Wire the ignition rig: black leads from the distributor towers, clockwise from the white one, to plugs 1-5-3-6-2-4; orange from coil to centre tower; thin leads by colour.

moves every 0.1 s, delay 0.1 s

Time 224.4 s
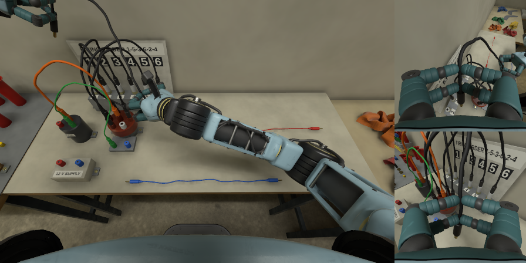C557 R460591335435540565570500571001t519492610i519509609m481506607r481493608e568595286 L415549369581545539543500410001t519508609i519490609m481491609r481510608e393556283 E500557

R485501490505500505500t500509493i500487490m500490493r500511491 L469560506508490487500e491534480
R487502491506499506500t500507495i500491494m500494496r500507495 L476564503508489487500
R485504493507498507500t500506496i500492495m500496497r500505496 L480564502509488487500
R480505498509497510500e491509489 L486558504510486487500
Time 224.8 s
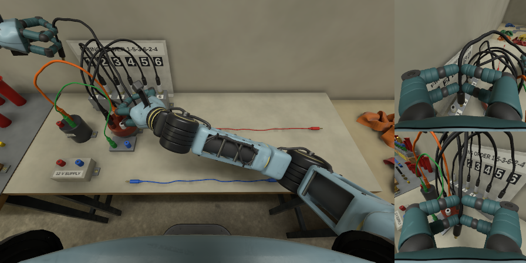C557 R454591332432531567570500571001t519492610i519510609m481506607r481493609e563599283 L404569373581527552554500416001t519508609i519490609m481491609r481510608e390567276 E500557

R474507502511496512500e486510488 L491549506510484488500
R470509507512495513500t500507495i500491494m500494496r500507495 L497537508509483489500
R468511510512495513500t500508494i500489492m500493495r500508494 L501527509508484491500
R470512512510496511500t500508493i500488491m500492494r500510492 L503520509507486493500
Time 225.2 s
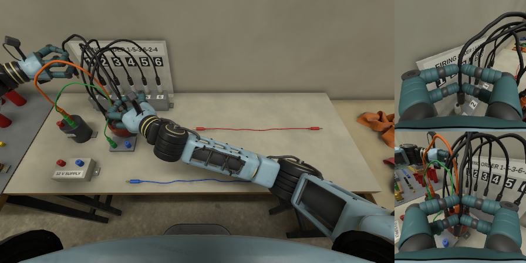C557 R445594333427513567567500574001t519492610i519510610m481506607r481493609e559602279 L400585376573509568568500427001t519508609i519490609m481491609r481510609e391580269 E500557

R473513512508497508500t500509492i500487490m500490493r500511491 L503517509506489495500
R481512510504498505500t500510492i500486489m500489492r500512490e471507481 L502514507
R488510507t500510491i500485488m500489491e478505485 L502510505502497498500
R495506504e487503491 L502504503
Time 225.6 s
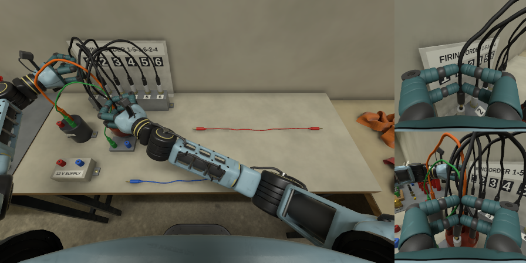C557 R436597338423501564564500577001t519492610i519509609m481506607r481493608e549606272 L401591379565500576576500435001t519508609i519490609m481491609r481510609e394588266 E500557

Rt500509493i500487490m500490493r500511491e493501496
Rt500507495i500491494m500494496r500507495
Rt500506496i500492495m500496497r500505496
hold
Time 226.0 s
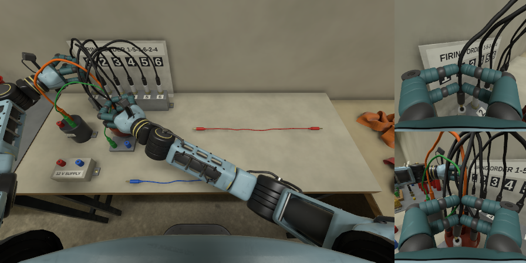C557 R434599338423501564564500577001t519492610i519510609m481506607r481493609e546607270 L401592380564500577577500436001t519508609i519490609m481491609r481510609e395588267 E500557

hold
hold
R502498499 L502498498
R503498499 L503498498
hold
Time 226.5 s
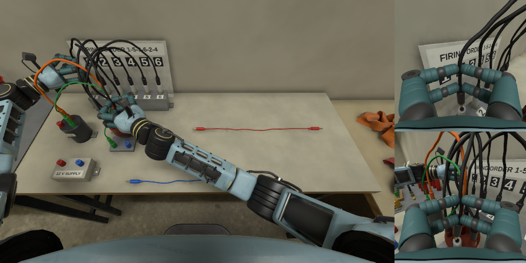C557 R435599339423501564564500577001t519492610i519510610m481506607r481493609e546607270 L401592380564500577577500436001t519508609i519490609m481491609r481510609e395588267 E500557

hold
hold
R500503501501500500500 L502503499
R499507503 L502506500
R499509503e494500498 L502508500
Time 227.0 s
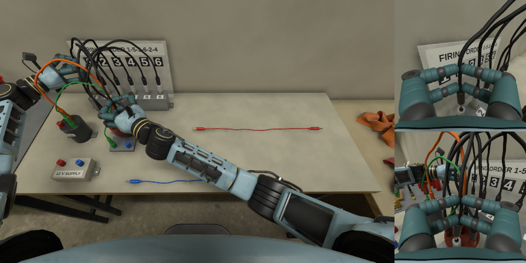C557 R435599339424501564564500576001t519492610i519510610m481506607r481493608e546607270 L401592380564500577577500436001t519508609i519490609m481491609r481510609e395589267 E500557

R499508501e496499500 L502507499
R500507500e499499501 L502506499
R501506499e499499501 L502505498
R501505497e499501499 L501504498
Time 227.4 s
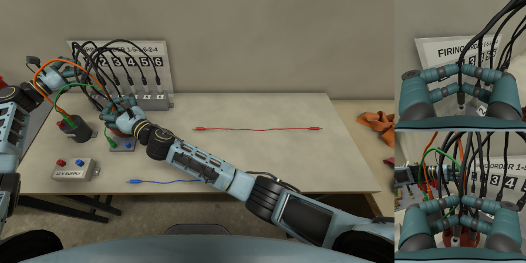C557 R434602340423500564564500577001t519492610i519510610m481506607r481493608e545607269 L401595380564500577577500436001t519508609i519490609m481491609r481510609e396589267 E500557

R501504496e498501497 L501504498
R501503496e498501497
Rm500495497r500506495
Rt500507495i500490493m500493496r500507495
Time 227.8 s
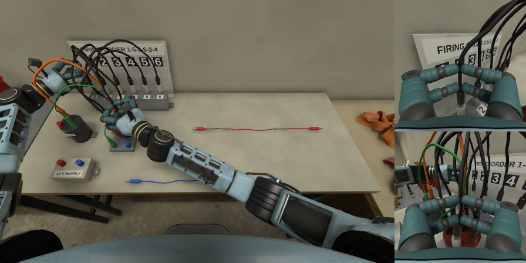C557 R434603339423500564564500577001t519492610i519510610m481506607r481493608e544607269 L401597380564500577577500436001t519508609i519490609m481491609r481510609e397590268 E500557

Rt500508494i500489492m500492495r500509494
Rt500509493i500487491m500491494r500510492
Rt500510491i500486488m500489491r500512490
Ri500485488e502498506
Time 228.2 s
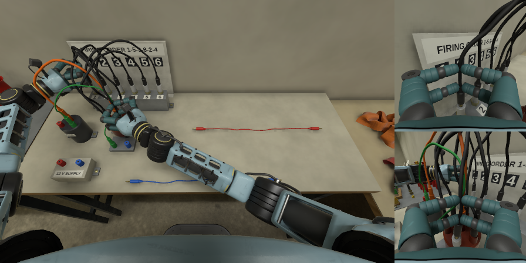C557 R434603339423500564564500577001t519492610i519510610m481506607r481493609e544607269 L401597380564500577577500436001t519508609i519490609m481491609r481510609e397590268 E500557

Re506494513
Re508490519
R501503499e506492515 L501502499
R500507499 L500507499
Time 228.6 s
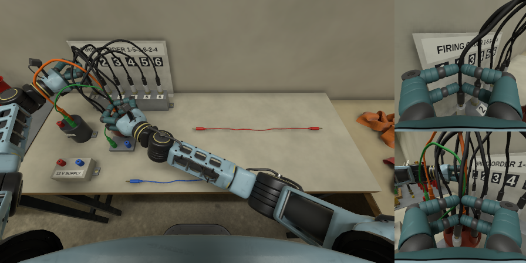C557 R434603339423500564564499577001t519492610i519509609m481506607r481494608e546606273 L401597380564500577577500436001t519508609i519490609m481491609r481510609e397590268 E500557

R500511499 L500511499
R499515499 L500514500
R499518499 L500515501
R499518500 L500516502
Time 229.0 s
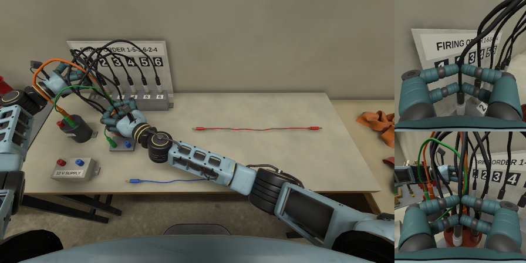C557 R433605339423500564564499577001t519492610i519509609m481506607r481494608e546605274 L401599381564499577577500436001t519508609i519490609m481491609r481510609e397590270 E500557

R500517500 L499514503
L499513503
R500513503
hold
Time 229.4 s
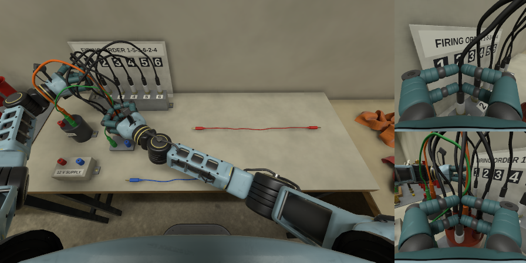C557 R432607340423500564564499577001t519492610i519509609m481506607r481494608e543606274 L400600382564499577577501436001t519508609i519491609m481491609r481510609e397589273 E500557

hold
hold
R501508503 L499509503
R501505502 L500505502
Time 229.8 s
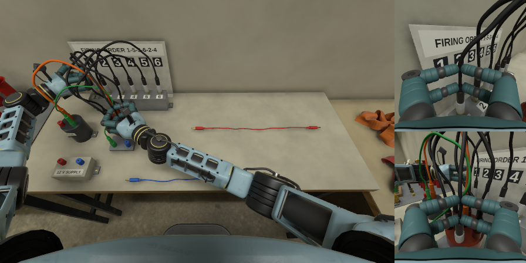C557 R432607340423500564564499577001t519492610i519509609m481506607r481494608e543606274 L400600382564500577577501436001t519508609i519491609m481491609r481510609e397589273 E500557

R501501501e500506490 L500502501
R501498500 L501499499
R502497499501500502500 L501498499
R502496499 L501497499
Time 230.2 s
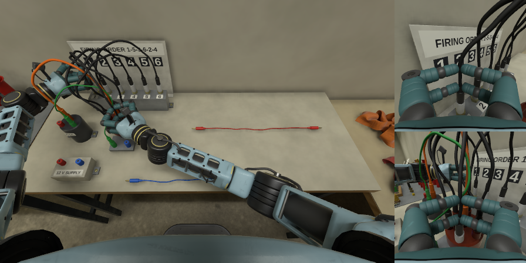C557 R433606339423501564564499577001t519492610i519509609m481506607r481494608e545606273 L401600381564500577577501436001t519508609i519491609m481491609r481510609e397590270 E500557

Re497504492
hold
Rt500509493i500487490m500490493r500510492
Rt500507495i500491493m500494496r500506495
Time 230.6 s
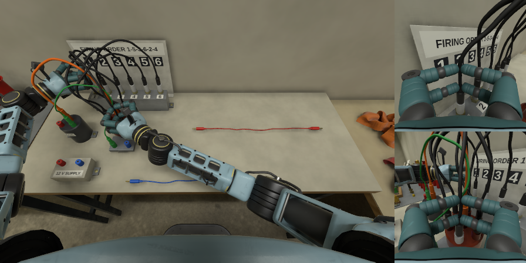C557 R433606338423500564564499577001t519492610i519509609m481506607r481494608e545607270 L401599380564500577577500436001t519508609i519491609m481491609r481510609e397590268 E500557

Rt500506495i500492494m500495497r500505496
Ri500491494r500506495 Lt500491493i500514489r500487490
Rt500502496i500495495m500499498r500502497 Lt500495495i500509492m500508493r500491493
Rt500495499i500503499m500506501r500494500 L502498498t500504498i500499497m500498498r500501498
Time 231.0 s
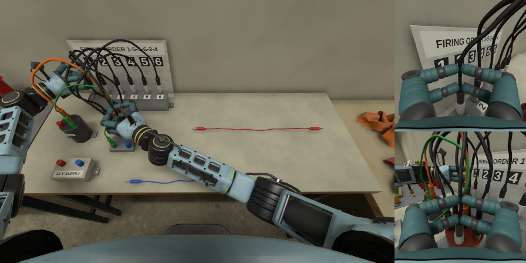C557 R434606337423499564564499577001t519492610i519510609m481506607r481493608e545607269 L402599379564500577577500436001t519508609i519490609m481491609r481510609e398590267 E500557

Rt500490499i500508500m500512502r500489501 Lt500510500i500492500m500491500r500508500
Rt500490500i500509500m500512502r500488501 Lt500510501i500490501m500490501r500509501
Rm500510501r500490501 Lt500509501m500491501r500508501
Rt500498500m500504500r500496500 Lt500506501i500496501m500496501r500504501
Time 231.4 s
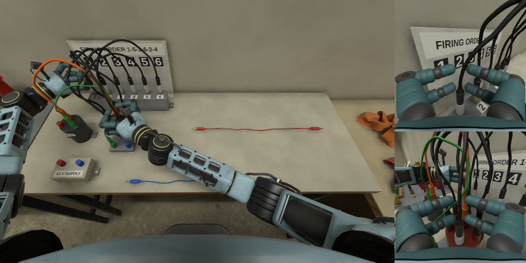C557 R434605338423499564564500577018t519482609i519516609m481516609r481483609e545607269 L402599379564499577577500436018t519517609i519484609m481484609r481517609e397591267 E500557

Ri500501500m500501500 L501500499t500502500m500499500r500501500
R501500499r500501500 L500500498t500499500
R505500495 L498499494t500497500
R511499490499501499500e510505496 L494498489500501501500t500498500
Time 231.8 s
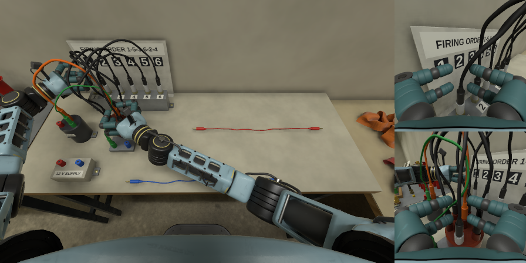C557 R434605338423499564564500577021t519481609i519518609m481519609r481481609e545607269 L401599379564500577577500436023t519520609i519481609m481481609r481519609e397590267 E500557

R521499482497503497500e520508492 L487495481498503502500
R530499476495505495500e527510489 L481491476496507504500
R533499473493507492500e528508491 L482484476493511507500
R533499474490509489500 L486477479491515509500
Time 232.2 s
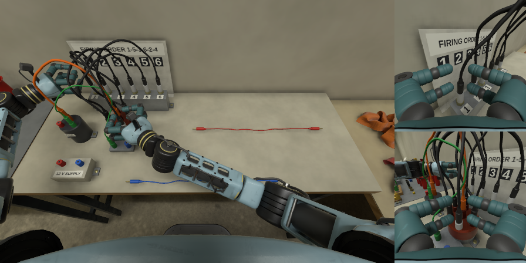C557 R441605332426505567567500574021t519481609i519518609m481519609r481481609e551610267 L397598373568504573573500432021t519519609i519481609m481481609r481519609e394589264 E500557

R531497478488509487500 L494466485490517511500
R529496483486508487500 L502456488490517512500
R527495489486505487500 L510445491490515513500
R525494492487503488500 L517439492491513513500
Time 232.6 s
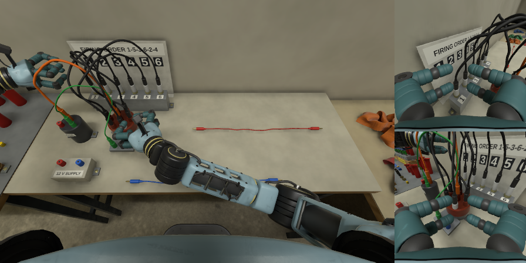C557 R451605325435525572574500567021t519481609i519518609m481519609r481481609e559611266 L395586368579521558559500419021t519519609i519481609m481481609r481519609e390578269 E500557

R524493496489501489500e508491516 L521435494493512512500
R523492499489499490500 L525436495494511511500
R526493502489498491500 L530438495494510512500
R530494503489496490500 L537442493494510513500
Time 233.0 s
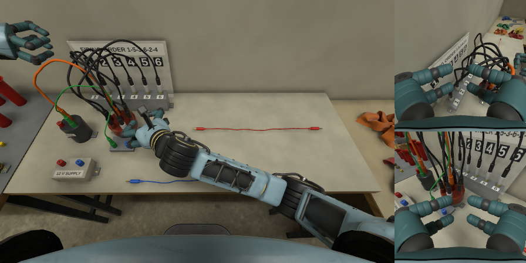C557 R459603324440542568575500567021t519481609i519518609m481519609r481481609e562609270 L401565367582537544547500412021t519519609i519481609m481481609r481519609e388566275 E500557

R537496505489495489500 L545449490494511514500e509470519
R545498507488493488500 L551457486494513515500e511472517
R552501509488492487500 L557470482494514516500e512479517
R557503510488492487500 L561480479494514517500
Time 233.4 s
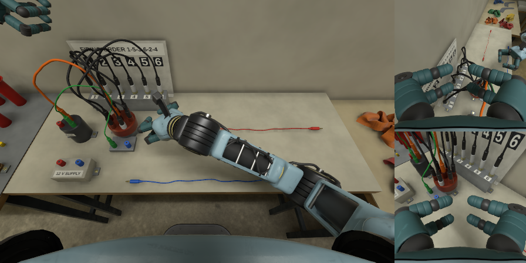C557 R472603326442559557570500571021t519481609i519518609m481519609r481481609e569605275 L416549363579554529535500406021t519519609i519481609m481481609r481519609e391556281 E500557

R560505511488491487500 L564492477495514517500
R561506511489491487500 L564500476496514517500
R563507512489490487500e540478503 L564508476497513516500
R564508512490490487500e539477501 L562514476497512516500
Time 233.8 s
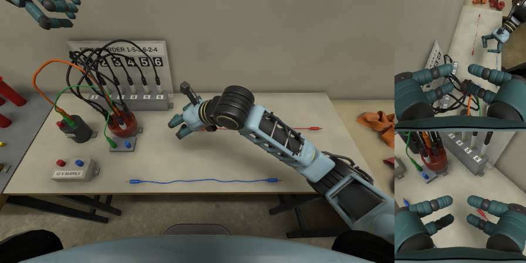C557 R492605329447574542562500579021t519481609i519518609m481519609r481481609e582599278 L437546355569571514519500402021t519519609i519481609m481481609r481519609e395553285 E500557

R565509512491490487500 L561521478498511516500
R566510511492490487500 L559526479498510516500
R566511510492490487500 L557531481499509515500
R566512509493490488500 L554535483499507515500
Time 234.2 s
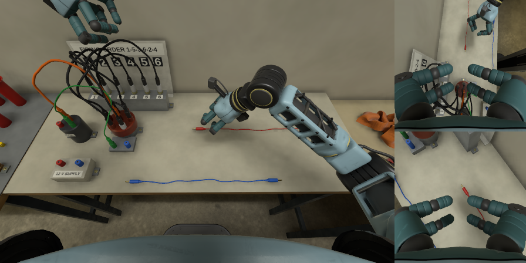C557 R514609333455585528552500586021t519481609i519518609m481519609r481481609e595592277 L457554348555583504507501400021t519519609i519481609m481481609r481519609e400554290 E500557

R566513509493490488500 L551540486499505514500
R565513509494490489500 L548544488499504514500
R565513508495490489500 L546547489500503513500e523509512
R564513507496490489500 L543550491500502513500
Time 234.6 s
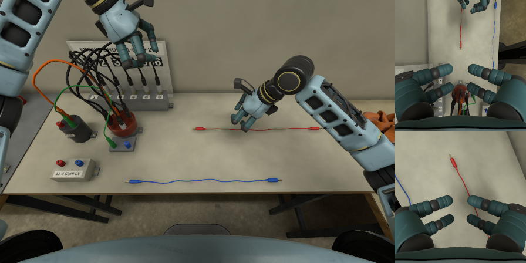C557 R537613336464592516541500591021t519481609i519518609m481519609r481481609e604586273 L474568343539592500501500400021t519519609i519481609m481481609r481519609e407557294 E500557

R563513506497490489500 L540552492500500513500
R561513506497491489500 L538554493500499512500
R561513506497491490500 L537555494500499512500
R560513506497491490500 L536555495501499511500
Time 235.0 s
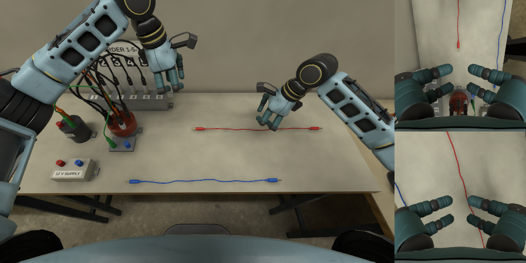C557 R559618338474596508530500596021t519481609i519518609m481519609r481481609e611581269 L488587341525597500500500400021t519519609i519481609m481481609r481519609e416561298 E500557

R560513505498490490500 L535556496501499511500
R560514505498490490500 L534556497501499511500
R560514505498490490500 L534557498500499511500
R559515505499490490500 L533557499500499510500
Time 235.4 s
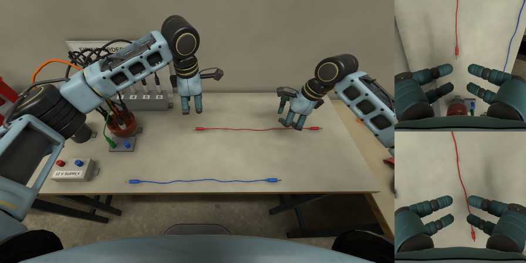C557 R580623341484599503518500598021t519481609i519518609m481519609r481481609e614577267 L500606340511599500501500400021t519519609i519481609m481481609r481519609e428566301 E500557

R555515505499490490500 L530555501501500508500e543511500
R550516504500490491500 L525551504501501506500
R541516503500491492500 L519542506
R532516502500492493500 L514533507501501501500
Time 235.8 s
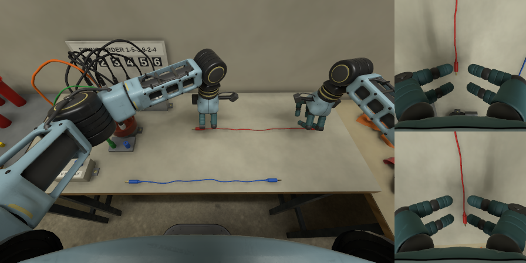C557 R599629342494600500506500600021t519481609i519518609m481519609r481481609e615575266 L510625341501600500501500400021t519519609i519481609m481481609r481519609e443570301 E500557

R521513502 L510523506501501500500
R513509501500497497500 L506514504
L502506502
R502501500501499499500 L500502500
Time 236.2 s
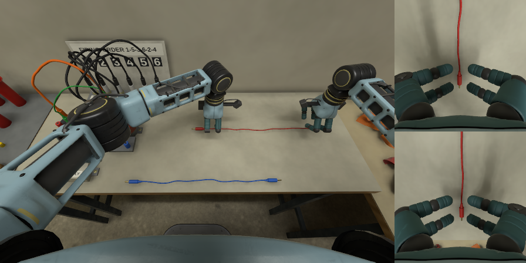C557 R607633343499600499500501600021t519481609i519518609m481519609r481481609e614575267 L514633343499600500500500400021t519519609i519481609m481481609r481519609e451573299 E500557

hold
hold
L499499499
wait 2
R498499498 L498499499
R497499498
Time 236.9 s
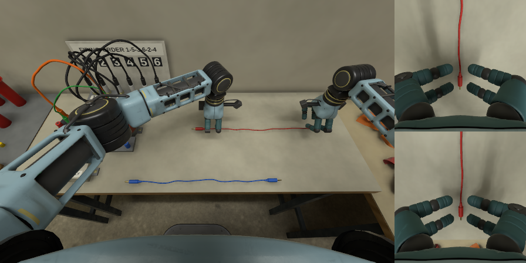C557 R607634344499600500499500600021t519481609i519518609m481519609r481481609e615575267 L514634343500600500500500400021t519519609i519481609m481481609r481519609e451573299 E500557

hold
L498500499
R498500499
hold
hold
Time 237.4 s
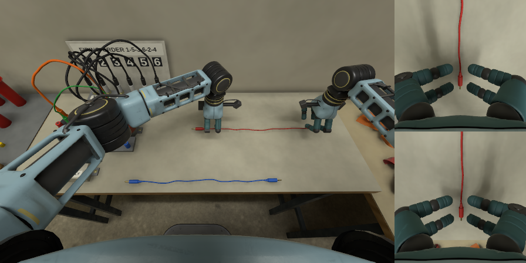C557 R607634343499600500499500600021t519481609i519518609m481519609r481481609e615575267 L514634344500600500500500400021t519519609i519481609m481481609r481519609e451573299 E500557

R500504499r500501500 L498504499i500501500m500501500r500499500
R500509499t500503499i500496498m500496498r500505498 L498510499t500497498i500505497m500505497r500495497
R501517500500500499500t500504500i500497500m500496500r500503500 L497518499t500496500i500503500m500504500r500496500
R500522500t500503499i500495498m500495498r500504498 L497522499t500497499i500505498m500505498r500496498
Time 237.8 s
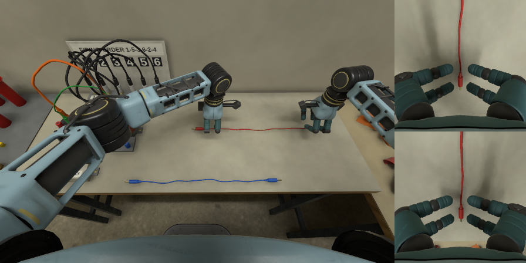C557 R607635344499600500499500600020t519482609i519518608m481518608r481482609e614576267 L514635344500600500500500400020t519518609i519483609m481482609r481518609e451573299 E500557

R500522500t500501501i500499501m500499501r500501501 L497522499500499500500t500498501i500501501m500501501r500499501
R500519500t500503498i500495498m500496498r500505498 L498519498t500497499i500505498m500505498r500495498
R499513499t500500501i500501502m500501502r500500502 L499514498t500500501i500499501m500499501r500500501
R499508499i500501501r500499501 L499509499
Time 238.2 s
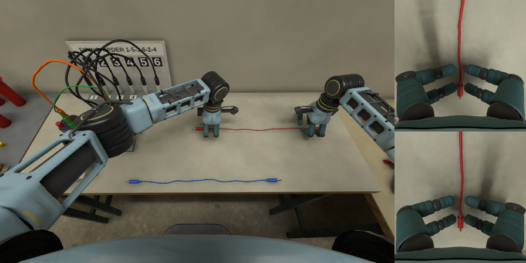C557 R607643344500600500499500600013t519485608i519514608m481514608r481486608e613578268 L513643343500600500501500400012t519514608i519486608m481486608r481514608e452576298 E500557

hold
R499501499
L499500499r500501501
hold
